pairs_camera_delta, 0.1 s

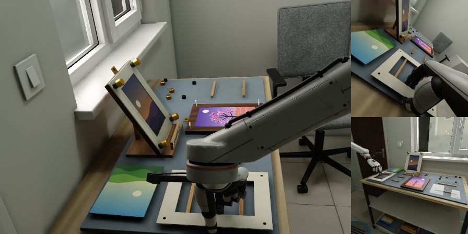R 89 238 818, 10 89 45, 18 -46 87, 34, tips 21 38 176, 34 94 178, 8 94 178, -14 57 85, -30 58 76. Base. Camera 632, -10 -88 -47

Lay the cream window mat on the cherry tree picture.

position x=+0 y=-6 z=-2 grip=-15 thumb thumb_x=+1 thumb_y=+14 thumb_z=-4 index index_x=-1 index_y=-8 index_z=-2 middle middle_x=+0 middle_y=-7 middle_z=-3 ring ring_x=+0 ring_y=+1 ring_z=-3 little little_x=+0 little_y=+1 little_z=-2 | base forward=+0 left=+0 turn_left=+0.0
